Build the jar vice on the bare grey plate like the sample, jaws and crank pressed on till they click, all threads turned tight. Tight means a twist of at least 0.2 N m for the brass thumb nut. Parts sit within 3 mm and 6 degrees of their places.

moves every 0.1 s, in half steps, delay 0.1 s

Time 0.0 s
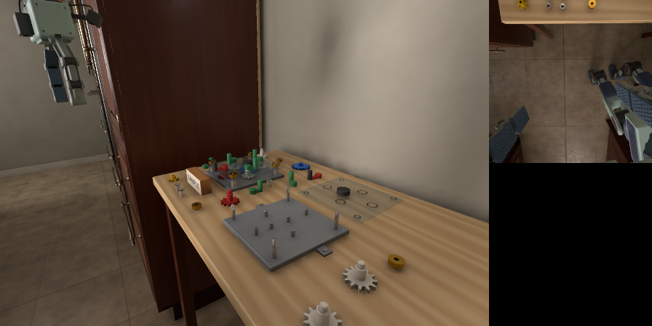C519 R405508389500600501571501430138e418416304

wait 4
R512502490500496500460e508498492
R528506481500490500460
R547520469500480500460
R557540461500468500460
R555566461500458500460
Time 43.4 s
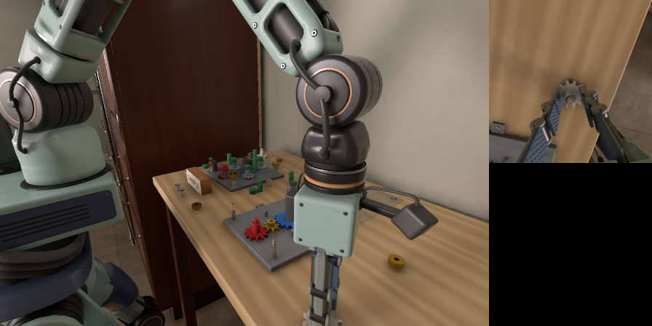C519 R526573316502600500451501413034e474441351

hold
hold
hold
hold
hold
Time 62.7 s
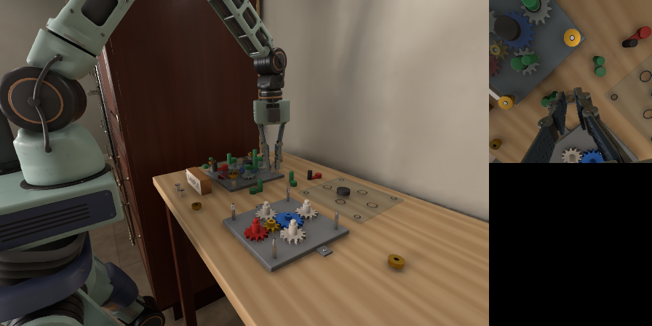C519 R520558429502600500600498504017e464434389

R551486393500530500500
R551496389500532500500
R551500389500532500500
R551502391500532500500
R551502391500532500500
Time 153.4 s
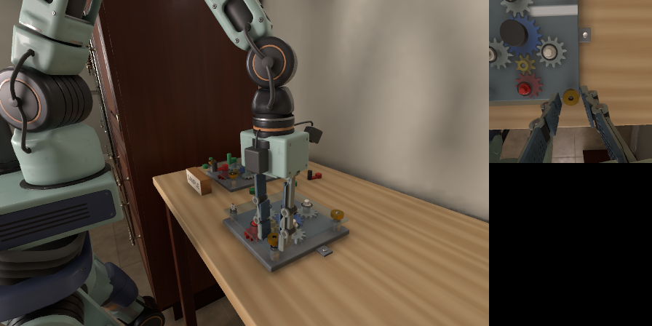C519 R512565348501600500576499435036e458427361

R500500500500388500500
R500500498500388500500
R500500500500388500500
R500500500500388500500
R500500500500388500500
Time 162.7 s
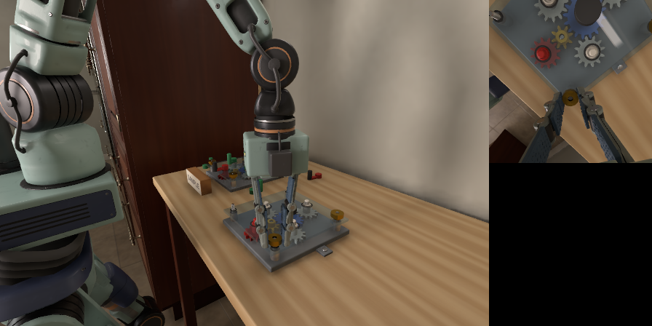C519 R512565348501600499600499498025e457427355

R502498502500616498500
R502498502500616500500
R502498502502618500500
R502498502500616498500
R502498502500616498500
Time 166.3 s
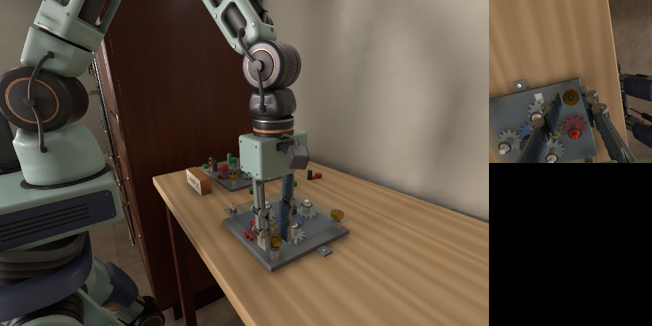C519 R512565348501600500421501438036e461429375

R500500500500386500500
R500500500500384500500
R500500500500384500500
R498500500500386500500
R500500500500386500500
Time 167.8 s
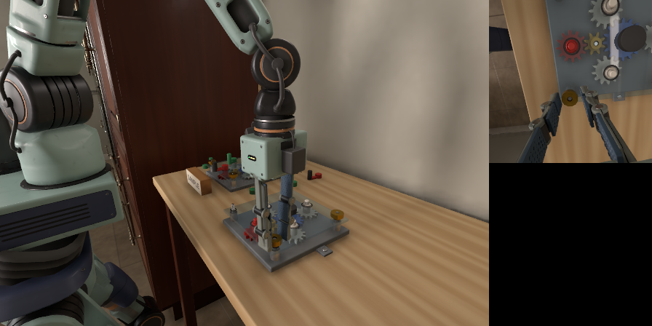C519 R512565348501600499570500571036e456428349

R500502500500426500481
R500500500500458500500
hold
hold
hold
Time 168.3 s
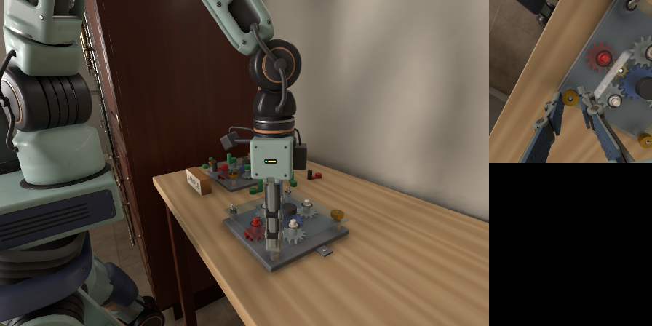C519 R512565348501600499521500598026e455428345

hold
hold
hold
R500498502500530500500
R500500502500562500500
R500500502500588500500
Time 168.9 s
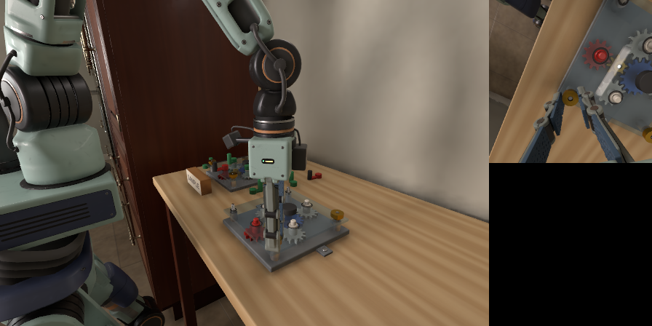C519 R512565348501600499535500594026e456428346

R500500502500608500500
R500498502500616500500
R500498502500616500500
R500498502500618500500
R500498502500618500500
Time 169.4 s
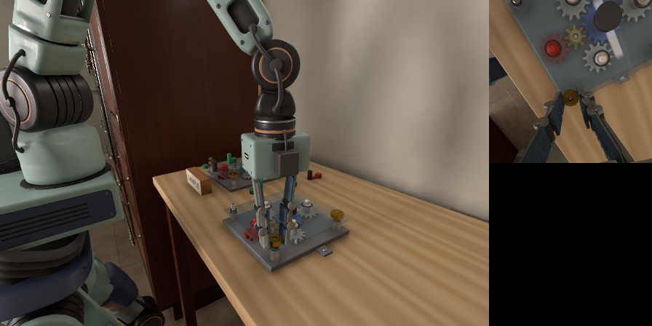C519 R512565348500600499598500520026e457427353

R500498502500616498500
R500498502500616498500
R500498502500614500500
R502498502500614500500
R502498502500616498500
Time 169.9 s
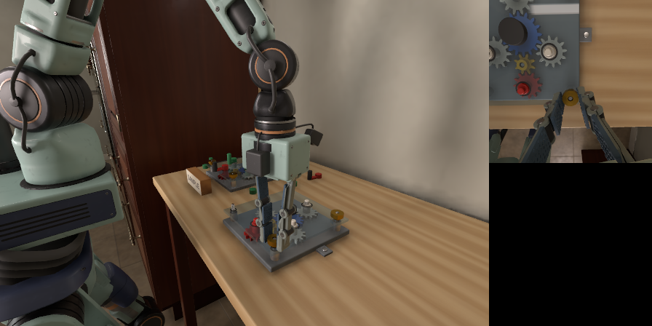C519 R512566348500600500562500422026e459427361

R502498502500616498500
R502498502500616498500
R502498502500616500500
R502498502500616500500
R502498502500614498500
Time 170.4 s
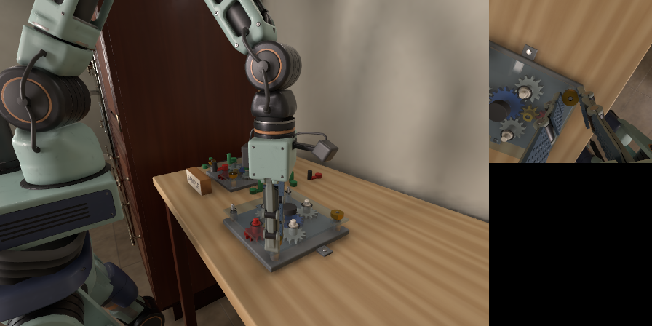C519 R512566348501600500460501408026e461428369

R502498502500616498500
R502498502500616498500
R502498502502616498500
R502498502502616498500
R502496502500614498500e507514546
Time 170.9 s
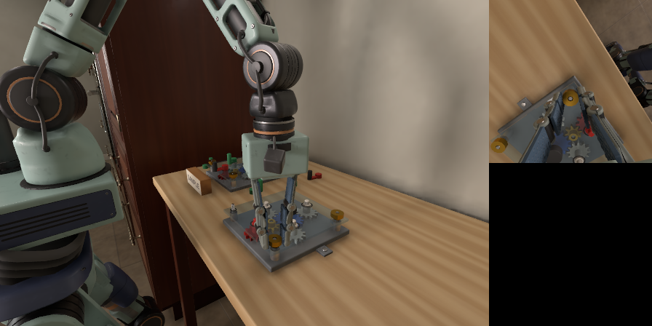C519 R512566348501600501400501493026e462430379

R502496502500616498500
R502496502500616498500
R502496502500612498500
R502496502500596500500
R502496502500574500510
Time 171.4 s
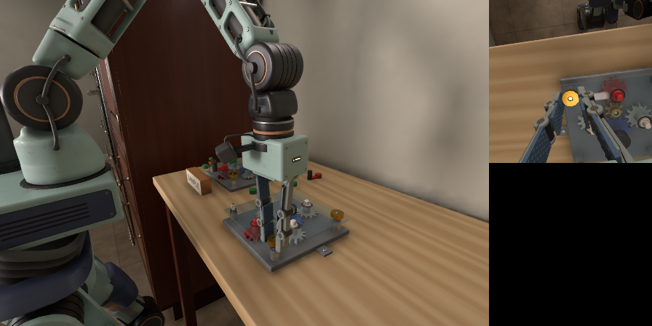C519 R512566348501600500446501584026e465435391

R502496502500542498500
R502496502500514498500
hold
R500500498500500502500
hold
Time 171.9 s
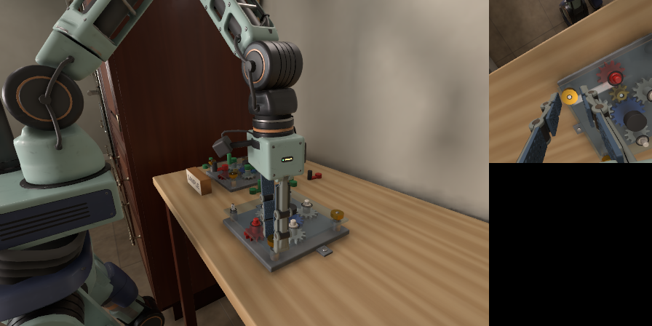C519 R513565348502600500470501595036e465437395

hold
hold
R498502500500470500500
R498502500500438500500
R500500500500412500500
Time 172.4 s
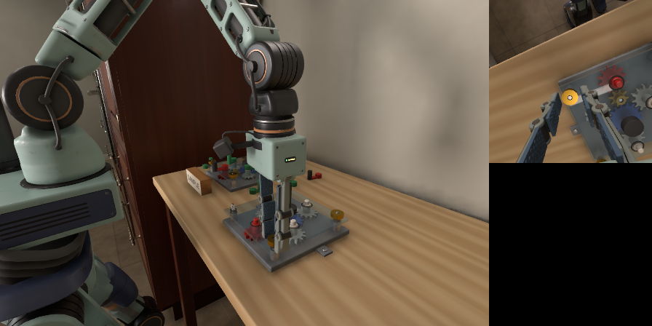C519 R512566348501600500455501589036e465436394

R500500500498396500500
R500500500498386500500
R500500500500384500500
R500500500500384500500
R500500500500386500500
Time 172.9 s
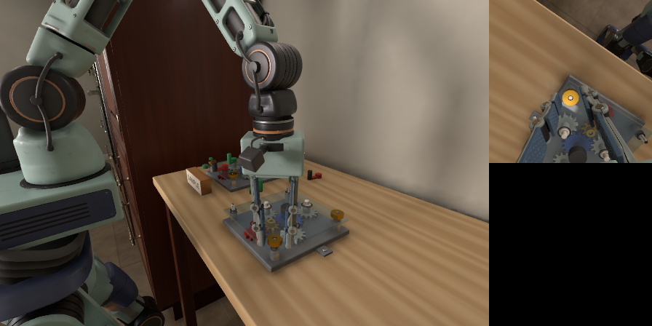C519 R512566348502600500400502509036e463431383

R500500500500386500500
R500498500500386502500
R500500500500384502500
R500500500500384500500
R500500500500384500500
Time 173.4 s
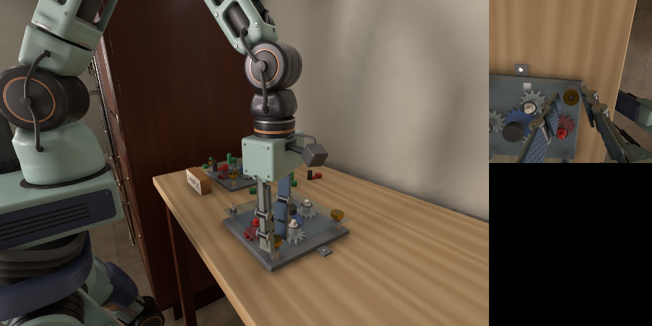C519 R512566348501600501446501416036e461428372

R498500500500386500500
R500500500500386500500
R500500500500386500500
R500500500500384500500
R500500500500384500500
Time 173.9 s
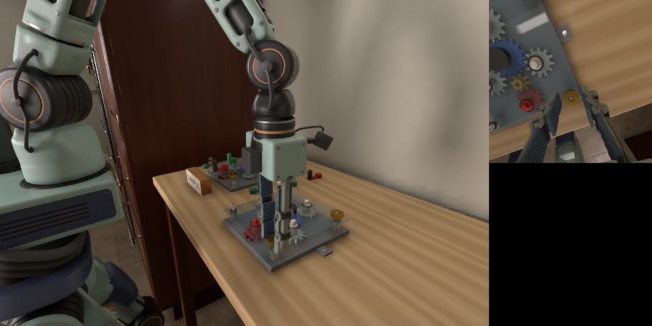C519 R512565348501600500549500413036e459427363

R500500500500386500500
R500500500500386500500e494502480
R500500500500386500500
R500500500498386500500
R500500500498384500500
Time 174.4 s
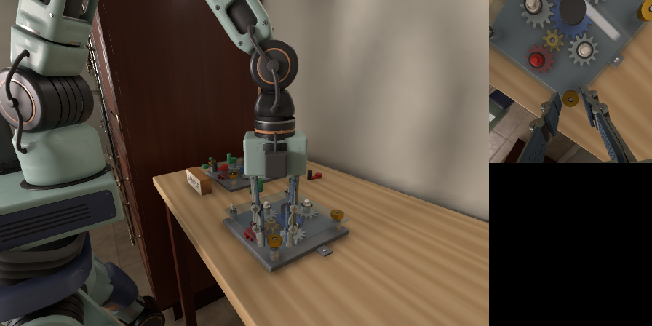C519 R512565348501600500600499503036e458427356

R500502500500384500500
R500502500500384500500
R500500500500388500500
R500500500500406500500
R500500500500426500481
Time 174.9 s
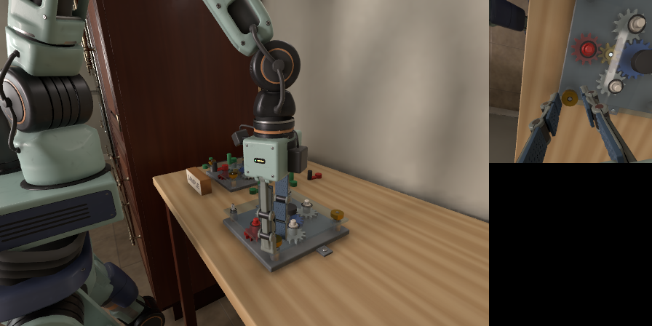C519 R512566348501600499546500589036e456428348

R500500500500458500500
hold
hold
R500500502500500500500
hold
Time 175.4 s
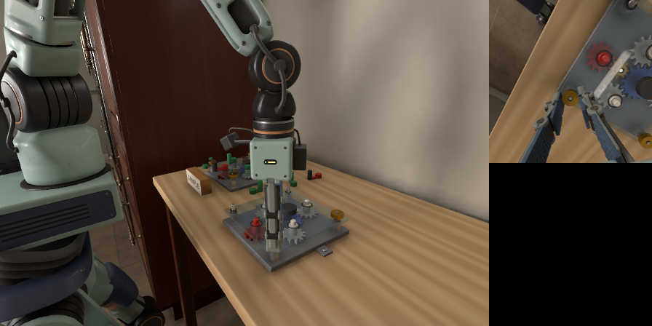C519 R512566348502600499521500598026e455428345

hold
hold
R500500502500530500500
R500500502500562500500
R500500502500588500500
R500500502502608500500
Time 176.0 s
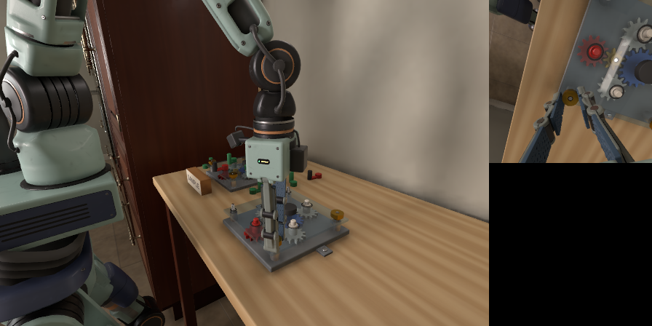C519 R512566348501600499549500587026e456428347

R500500502502614500500
R500500502500616500500
R500500502500616500500
R500500502500616500500
R500500502500618500500
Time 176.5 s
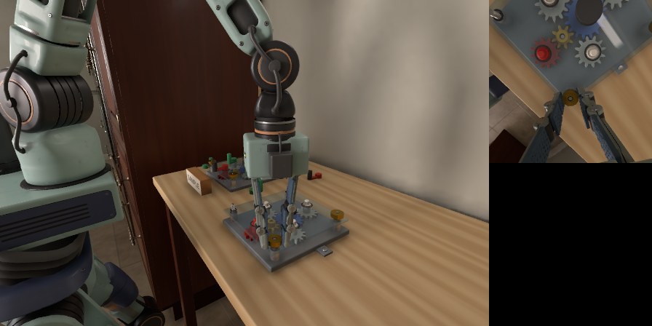C519 R512566348500600500600500498026e458427355

R500500502500616500500
R500498502500614500500
R500498502500616500500
R500498502500616498500
R500498502500616498500
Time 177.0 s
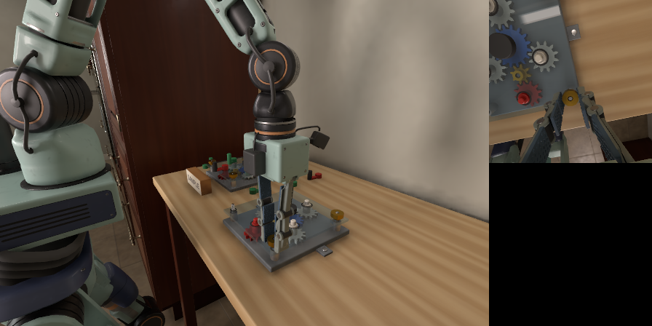C519 R512566348500600500544500410026e459428363

R502498502500616500500
R502498502500616500500
R502498502500616500500
R502498502500616498500
R502498502500616498500
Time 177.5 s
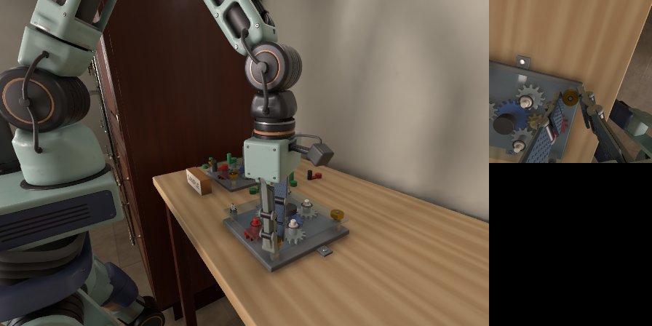C519 R512566348501600500440501420026e461429371

R502498502502614498500
R502498502502614498500
R502498502500616498500e509512544
R502498502500616498500
R502498500500616498500
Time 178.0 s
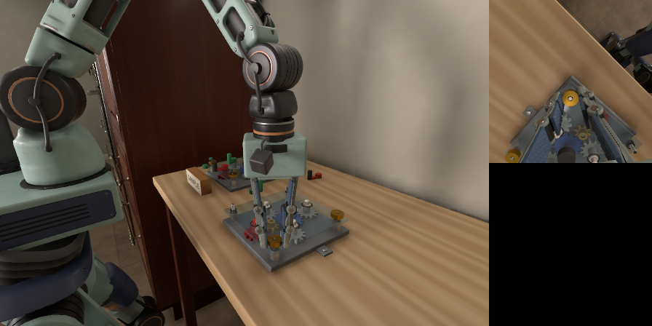C519 R512566348501600500401501515026e463431381

R502496500500616498500
R502496502500612498500
R502496502500596498500
R502496502500574498510
R502496502500540498500
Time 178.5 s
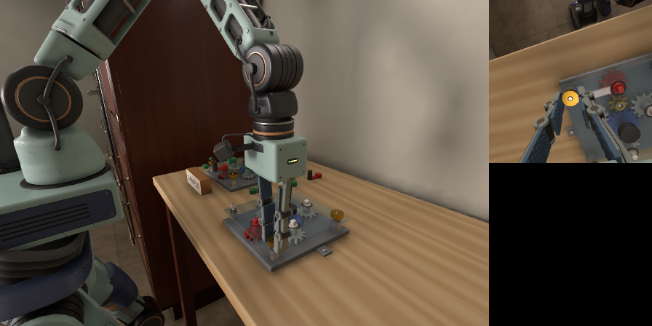C519 R512566348502600500458501591026e465436393

R502496502500514500500
hold
hold
hold
hold
hold
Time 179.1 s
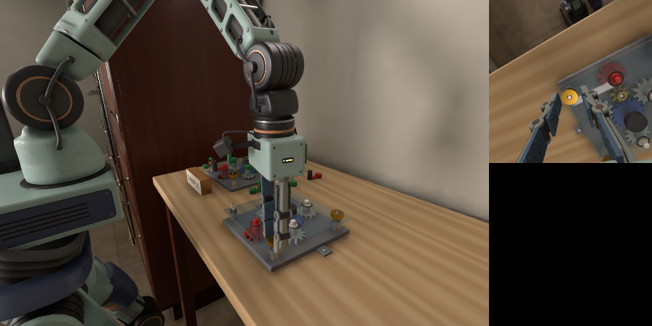C519 R513566348502600500470501595036e466437395

R500500498500474500500
R498500498500444500500
R498500498500420500500
R500500500500404500500
R500500500500398500500
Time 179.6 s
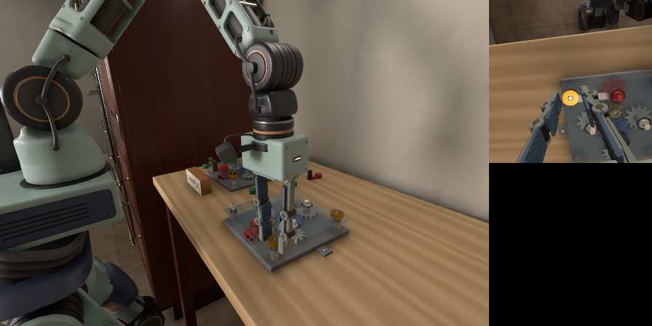C519 R512566348502600500430501571036e465435390

R500500500500394500500
R500500500500394500500
R500500500500396500500
R500500500500394500500
R500500500500394500500
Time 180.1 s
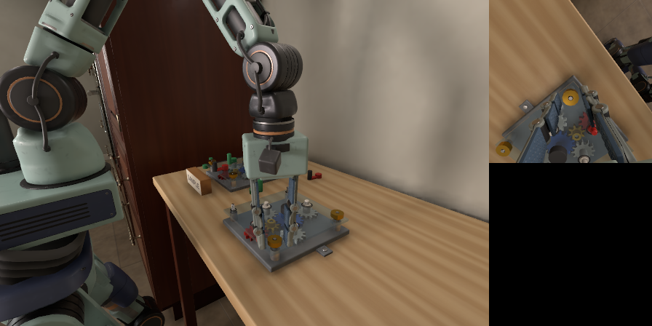C519 R512566348501600501402502481036e463430379

R500500500500394500500
R500500500500396500500
R500500500498396500500
R500500500498396500500
R498500500500394500500
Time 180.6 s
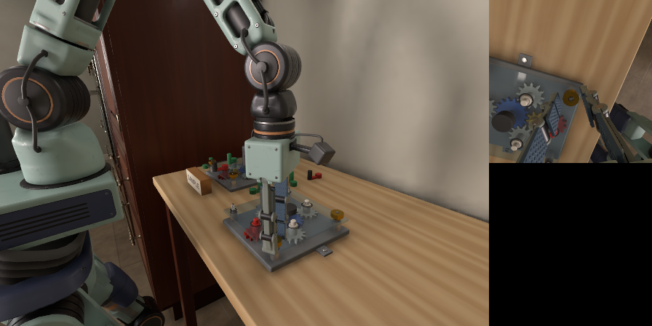C519 R512566348501600500464501407036e461428370

R500500500500396500500
R500500500500396500500
R500500500500398502500
R500500500500412502500e496500484
R500500500500432500480
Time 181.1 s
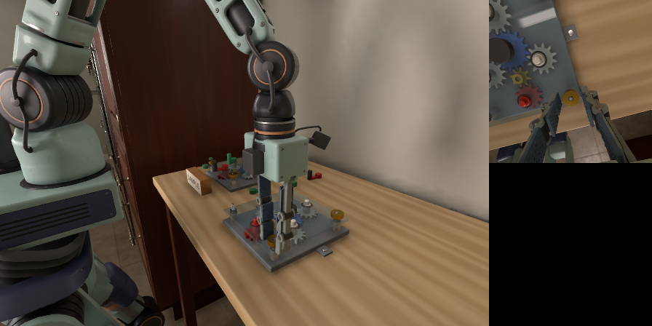C519 R512566348500600500556500417036e459427362

R500500500500462500500
hold
hold
hold
hold
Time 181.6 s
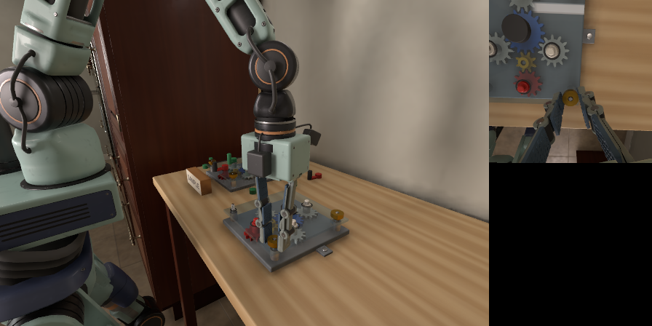C519 R512566348500600500574500433026e459427361

hold
hold
R500500500500528498500
R500500500500556498500
R500500500500580498500
R500500500500598500500
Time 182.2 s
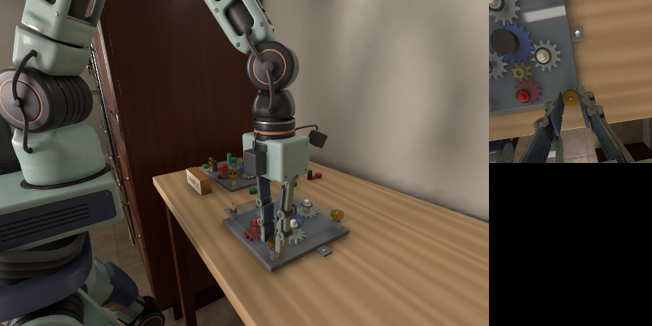C519 R512566348501600500552500415026e459427362

R500500500500604500500
R500500502500604500500
R500500502500604500500
R500500502500604500500
R500500502500604500500
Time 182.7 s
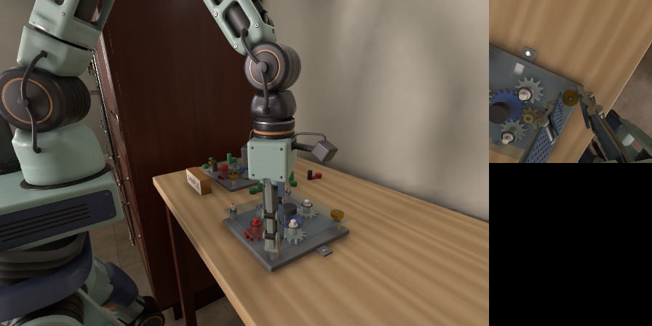C519 R512566348501600500458501409026e460428370

R500500502500604500500
R500500502500606500500
R500500502500604500500
R500500502500606500500
R500500500500500500500
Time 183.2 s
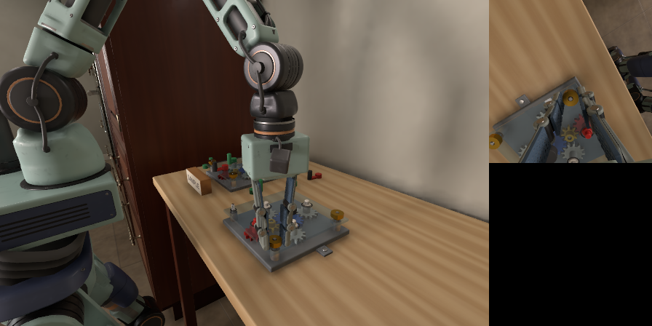C519 R512566348501600500401501484026e462430379

hold
hold
hold
hold
hold
R500500498500508500500
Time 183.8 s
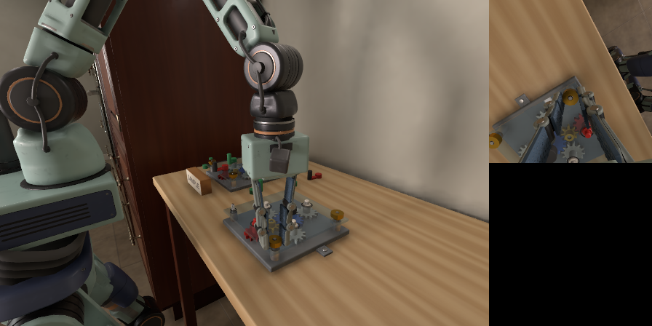C519 R512566348501600500403501476026e462430379

R500500498500516500500
R500500498500518500500
R500500498500518500500
hold
hold
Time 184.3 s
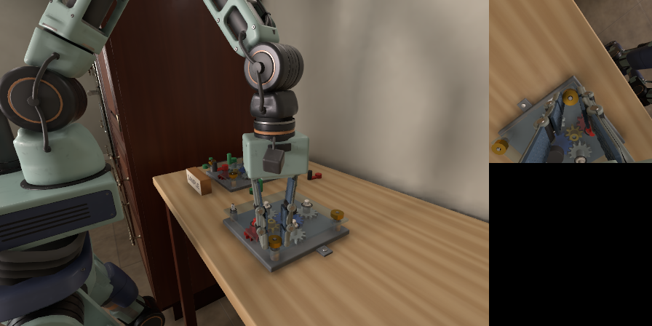C519 R512566348501600500401501487026e463431380

R500500498498510500500
R500500498498516500500
R500500498500516500500
R500500498500516500500
hold
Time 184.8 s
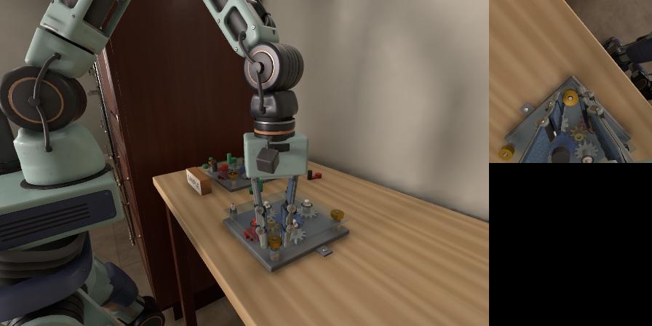C519 R512566348501600500400501496026e463431381

hold
R500500498500502500512
hold
hold
R500500502
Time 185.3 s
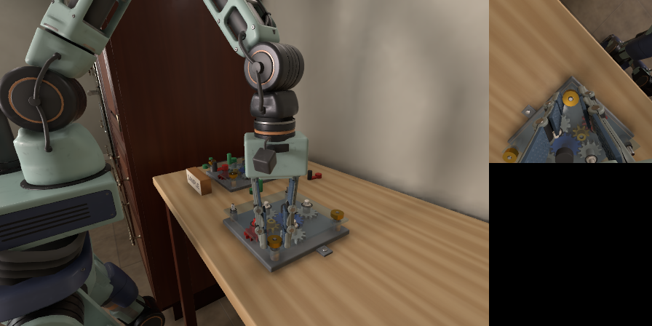C519 R512566348501600500400501500032e463431381

hold
hold
hold
R500484500500500500517
R500468504500498500500
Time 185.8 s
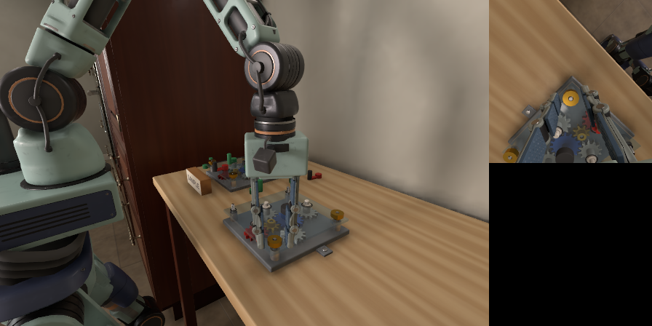C519 R512566348500600500400500501038e463431381

R503452526500488498500
R509448554500480498500
R512462588500470500500
R515482608500462500500
R519494618500456498500
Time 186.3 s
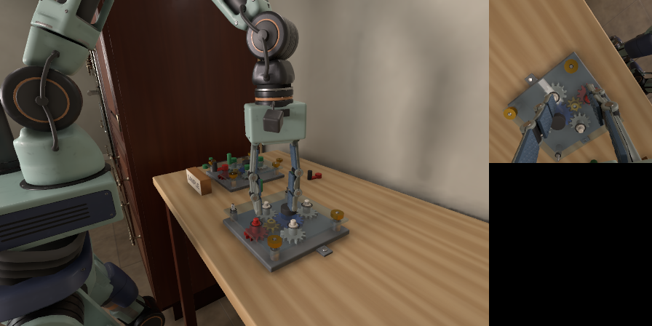C519 R514555362502600500402502482055e453426384

R519498622502452498500
R517500620502448498500
R517500620502444498500
R517500622502442496500
R517502622502440496500
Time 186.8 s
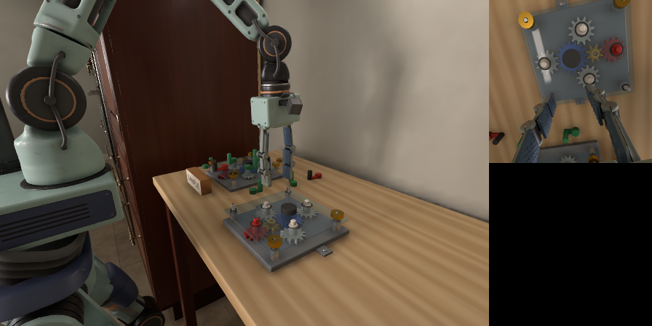C519 R519554396503600501421503438055e450427393

R517502622500440496500
R519500620500438496500
R517500622502438496500
R519500620500438496500
R517500620500440494500
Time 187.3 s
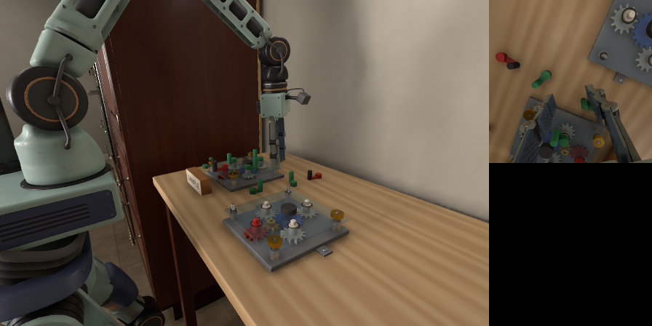C519 R523554429505600503469505405055e453432402

R517500620500440494500
R517500620500442494500
R519502622500446494500
R517502620500450496500
R517502622498450496500
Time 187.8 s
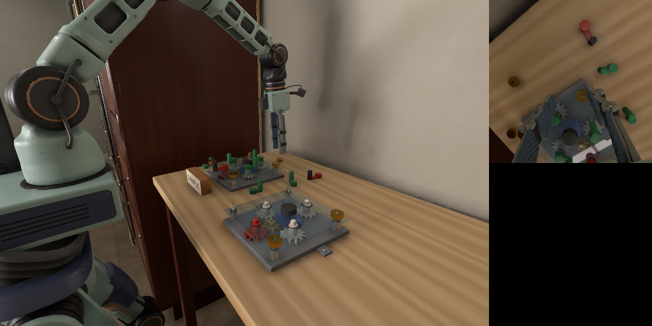C519 R528554463507600505523503403055e458442413

R519506618498456494500
R517512614500460494500
R514524594502468496500
R510538568502478498500
R507538536502488498500
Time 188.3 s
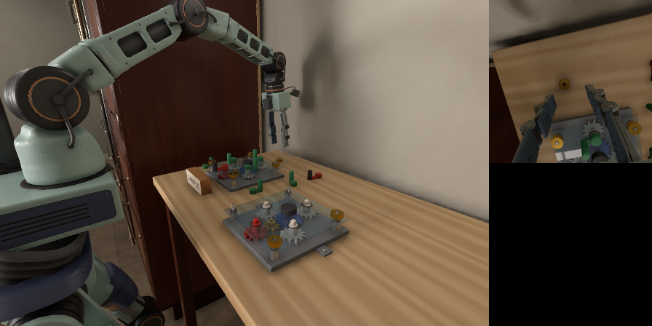C519 R531558492508599506557500418055e465463427

R504528514502494498500
hold
R500504500
hold
hold
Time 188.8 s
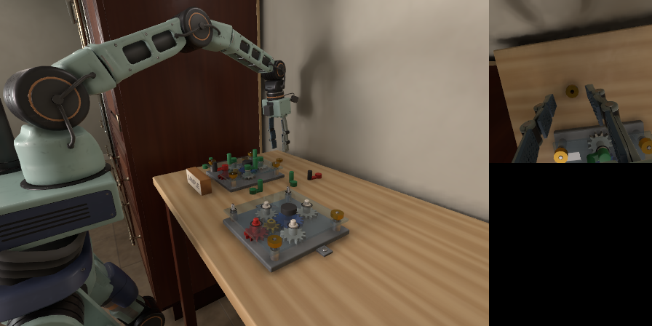C519 R532563495509599507560500420055e467470429

R502516500500500500488
R502532500500498500500
R502544500
R502544498
R500538498
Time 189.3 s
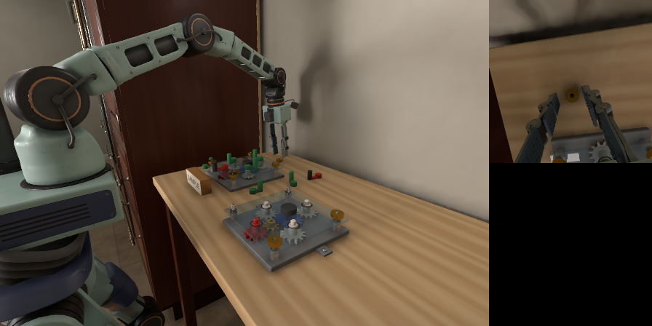C519 R532570495509599507561501421043e468473430

R500526500
hold
R500504500
R500500500500500498474
hold
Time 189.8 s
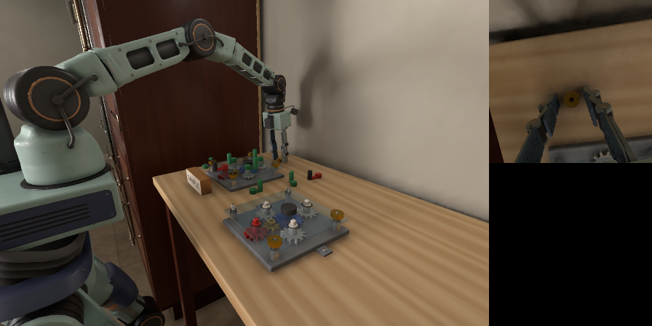C519 R532575495509599508561500421043e468475431

hold
hold
hold
hold
hold
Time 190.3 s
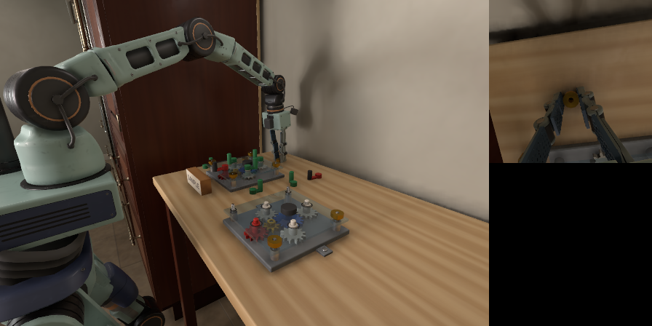C519 R532575495510599507561500421026e468475431

hold
R500484500
R500464498
R500438492500502500500
R498424480
R497432446498502500500
